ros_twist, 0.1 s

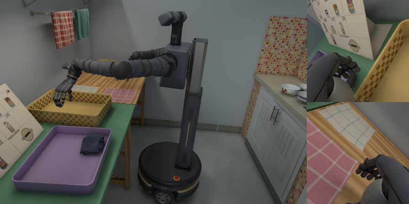R 461 -110 83, 1 0 -100, 97 24 1, 64, tips 15 7 125, 21 86 125, 4 86 125, -12 87 122, -28 89 109. L 578 497 137, 1 0 -100, -36 -93 -1, 64, tips 15 -7 124, 21 -86 126, 4 -86 125, -13 -87 121, -28 -88 109. Base. Camera -124 1442 679, 18 -88 -43, -97 -23 5

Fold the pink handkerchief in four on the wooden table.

right_twist: {linear: {x: -0.001, y: 0.009, z: -0.017}, angular: {x: 0.00, y: 0.00, z: 0.00}}
right_gripper: {position: 0.064}
right_thumb: {thumb_x: 0.000, thumb_y: 0.000, thumb_z: 0.000}
right_index: {index_x: 0.000, index_y: 0.000, index_z: 0.000}
right_middle: {middle_x: 0.000, middle_y: 0.000, middle_z: 0.000}
right_ring: {ring_x: 0.000, ring_y: 0.000, ring_z: 0.000}
right_little: {little_x: 0.000, little_y: 0.000, little_z: 0.000}
left_twist: {linear: {x: -0.076, y: -0.211, z: 0.002}, angular: {x: 0.02, y: -0.02, z: -0.56}}
left_gripper: {position: 0.064}
left_thumb: {thumb_x: 0.000, thumb_y: 0.000, thumb_z: 0.000}
left_index: {index_x: 0.000, index_y: 0.000, index_z: 0.000}
left_middle: {middle_x: 0.000, middle_y: 0.000, middle_z: 0.000}
left_ring: {ring_x: 0.000, ring_y: 0.000, ring_z: 0.000}
left_little: {little_x: 0.000, little_y: 0.000, little_z: 0.000}
cmd_vel: {linear: {x: 0.000, y: 0.000}, angular: {z: 0.00}}
